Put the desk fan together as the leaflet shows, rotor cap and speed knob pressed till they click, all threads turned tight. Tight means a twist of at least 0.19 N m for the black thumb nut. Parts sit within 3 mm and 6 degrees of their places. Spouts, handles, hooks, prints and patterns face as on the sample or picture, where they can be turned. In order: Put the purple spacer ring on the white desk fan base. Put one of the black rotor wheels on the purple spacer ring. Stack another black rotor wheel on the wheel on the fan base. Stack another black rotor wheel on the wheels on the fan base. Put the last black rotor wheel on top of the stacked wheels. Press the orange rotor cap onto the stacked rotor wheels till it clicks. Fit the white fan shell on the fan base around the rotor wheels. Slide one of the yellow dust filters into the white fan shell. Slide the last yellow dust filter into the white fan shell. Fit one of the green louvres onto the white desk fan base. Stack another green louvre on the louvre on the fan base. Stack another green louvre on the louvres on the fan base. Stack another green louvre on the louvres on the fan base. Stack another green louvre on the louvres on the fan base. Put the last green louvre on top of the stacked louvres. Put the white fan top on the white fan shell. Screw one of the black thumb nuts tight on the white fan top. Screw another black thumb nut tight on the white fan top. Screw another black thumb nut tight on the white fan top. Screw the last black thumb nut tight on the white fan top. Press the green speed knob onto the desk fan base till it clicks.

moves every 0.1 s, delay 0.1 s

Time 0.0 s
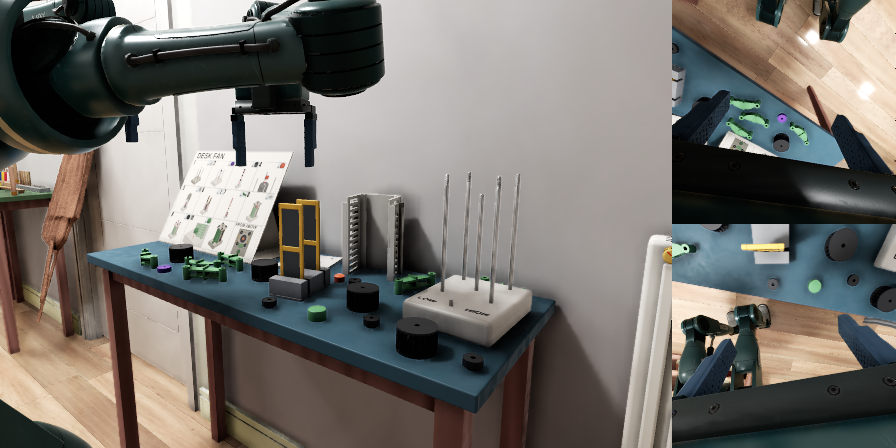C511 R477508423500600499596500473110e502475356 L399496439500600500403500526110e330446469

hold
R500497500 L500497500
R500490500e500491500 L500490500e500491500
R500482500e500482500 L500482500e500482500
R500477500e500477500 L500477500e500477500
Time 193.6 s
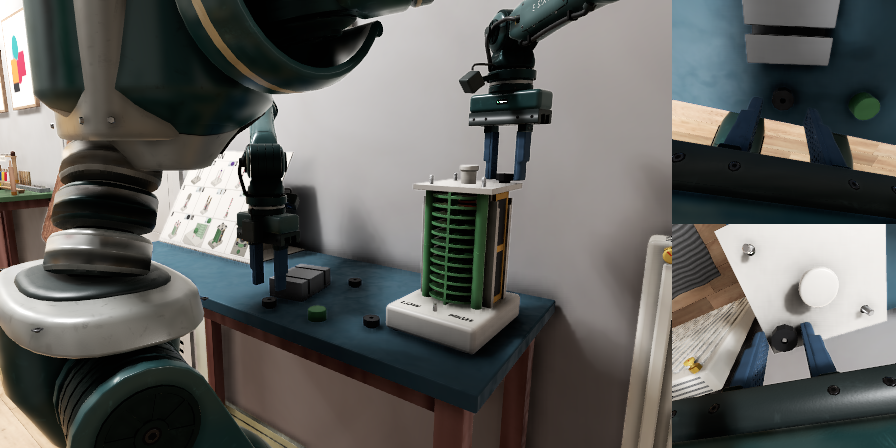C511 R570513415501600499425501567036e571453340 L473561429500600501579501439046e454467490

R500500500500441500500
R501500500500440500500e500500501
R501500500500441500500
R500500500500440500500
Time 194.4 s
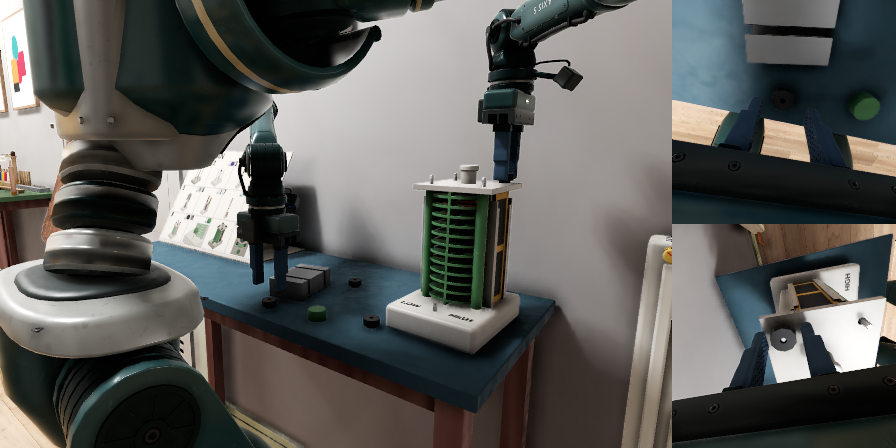C511 R570513414501600499447499415036e571456340 L473561429500600501579501439046e454467490

R500500500500441500500
R500500500500440500500
R500500500500441500500e500500500
R500500500500441500500
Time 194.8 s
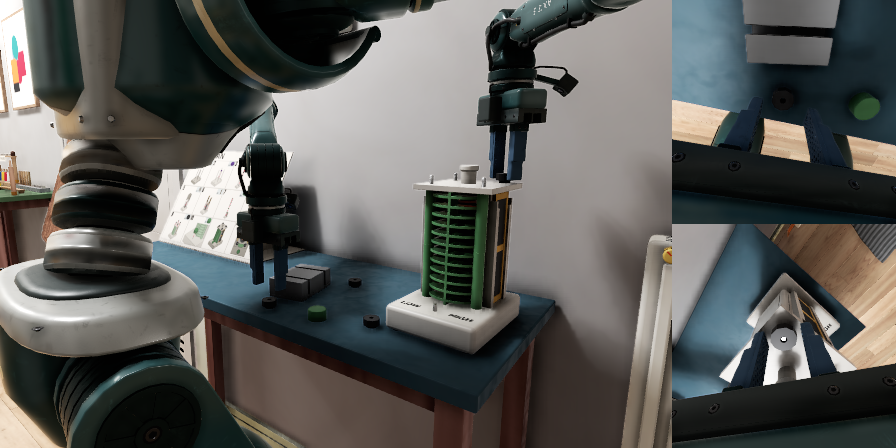C511 R570513415500600499532499405036e572456340 L473561429500600501579501439046e454467490

R499500500500444500500
R500500500500459500500
R500500500500475500500
hold
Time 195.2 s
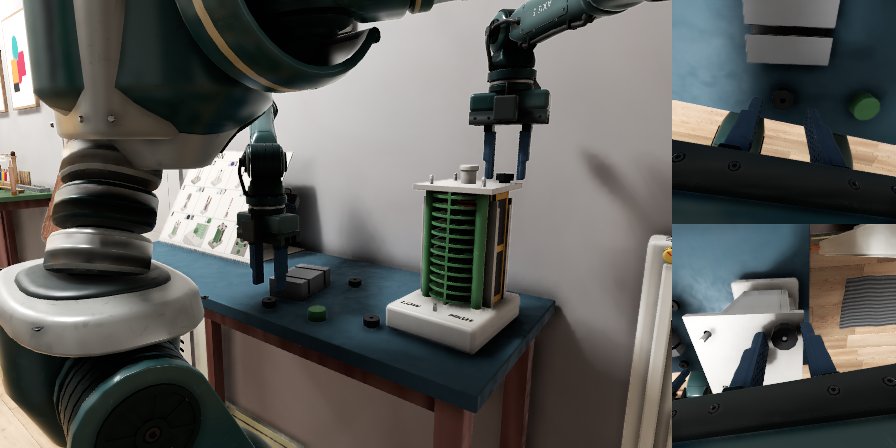C511 R570513415500600499589499454036e572457340 L473561429500600501579501439046e455467490

R500500500500497500500
hold
hold
hold
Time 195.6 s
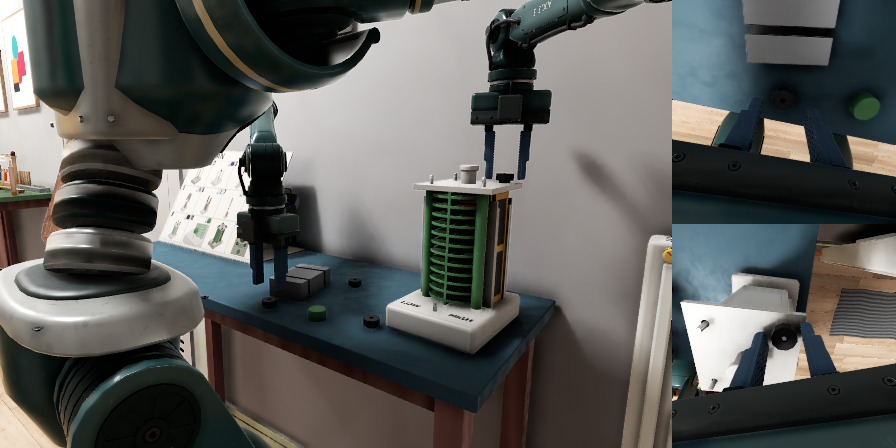C511 R570513415500600499593499463036e572457340 L473561429500600501579501439046e455467490

hold
R500501500
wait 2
R500500500500500500482
hold
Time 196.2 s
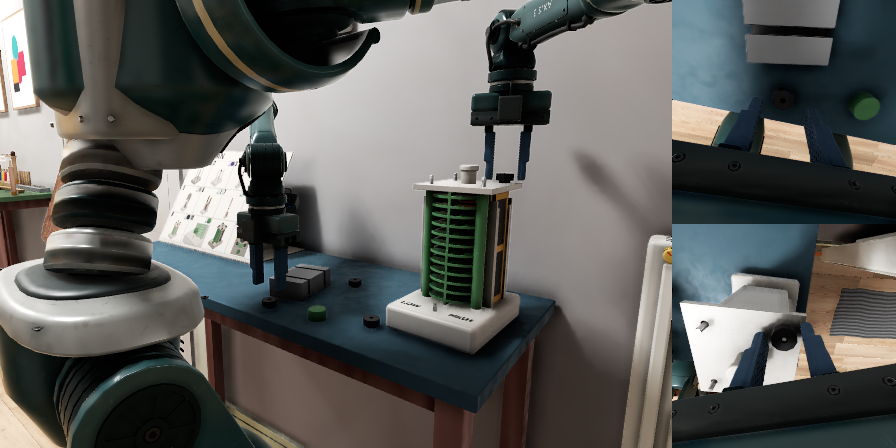C511 R570514415500600499593499463035e572457340 L473561429500600501579501439046e455467490

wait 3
R500500500500500500492
hold
R500500500500514500500
R500500500500536500500
